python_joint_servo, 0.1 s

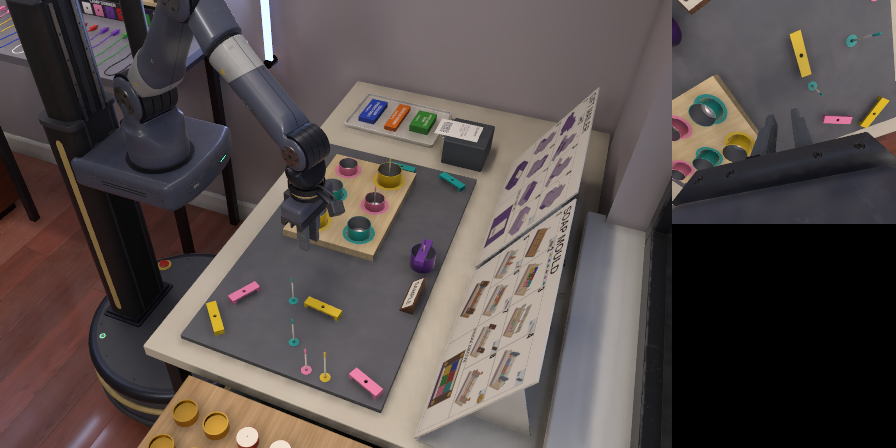R joints 19 43 80 0 56 -9, 527 -156 135, 0 0 -100, -17 -99 0, 23. Torso joints 510. Base. Camera 915 -949 971, -29 69 -67, 92 38 0
arm.servo_j([0.325, 0.759, 1.401, 0.006, 0.982, -0.157])
arm.gripper.move(0.023)
torso.move(0.510)
base.move(0.000, 0.000, 0.000)

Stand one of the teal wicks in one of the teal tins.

arm.servo_j([0.410, 0.795, 1.375, 0.001, 0.971, -0.239])
